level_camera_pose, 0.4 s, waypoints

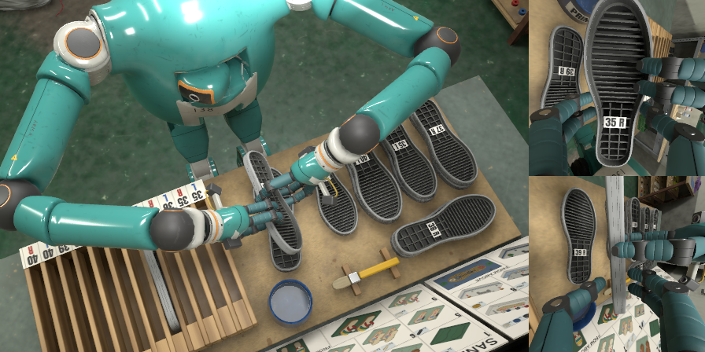R -11 904 269, 66 70 27, 65 -71 27, 30, tips 0 -24 146, 12 23 147, -12 23 146. L 2 919 325, -66 71 -25, -66 -70 -27, 59, tips 0 38 145, 12 -39 146, -12 -36 146. Base. Camera 1118, -2 93 38, 100 2 0
R497726317566570527565429527030t500500500i500500500m500500500 L501730331434571475434430473059t500500500i500500500m500500500 B500500500

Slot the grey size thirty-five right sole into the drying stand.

R497726317566571527565429527021t500505500i500495500m500496500 L501730331435571475434430473044t500475494i500521496m500519496 B499500500
